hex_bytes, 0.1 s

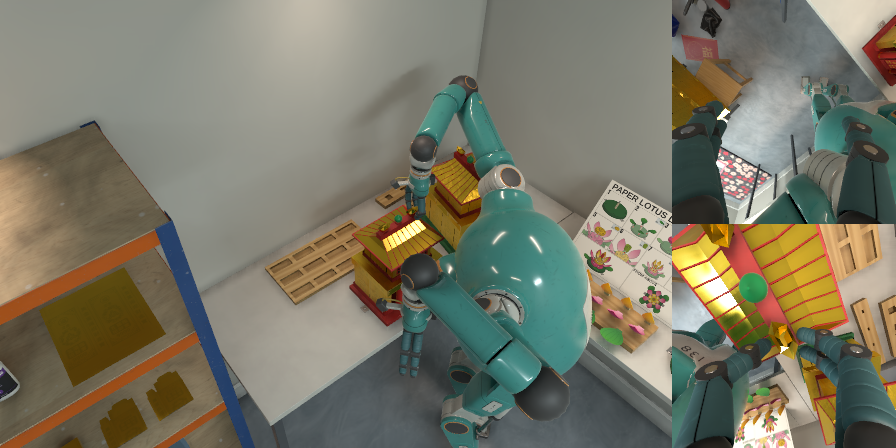R 176 1196 1236, -5 100 0, -20 -1 98, 29, tips 0 -23 145, 12 22 146, -12 25 146. L 115 1068 693, 0 100 0, 27 0 96, 126, tips 0 75 145, 12 -74 147, -12 -74 147. Base. Camera 2268, -4 71 71, 100 5 0

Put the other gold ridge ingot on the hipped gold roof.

8058027A8800800800C5C800800800800800800800800800800800800800800800000800800800800800800800800800800800800
